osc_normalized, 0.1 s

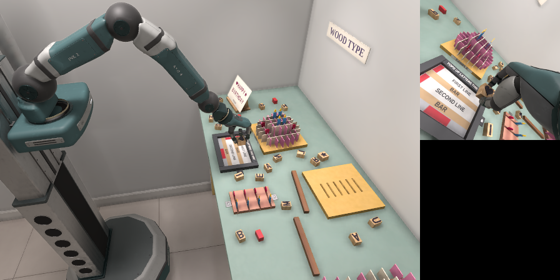R 703 -2 112, 4 -4 -100, 100 2 4, 15, tips 15 26 124, 15 67 125, 6 45 63. Base. Camera 508 -790 824, 7 75 -66, 99 -14 -5

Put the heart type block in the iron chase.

[0.009, -0.006, -0.077, 0.000, 0.000, 0.000, 1.00, 0.000, 0.000, 0.000, 0.000, 0.000, 0.000, 0.000, 0.000, 0.000, 0.000, 0.000, 0.000]
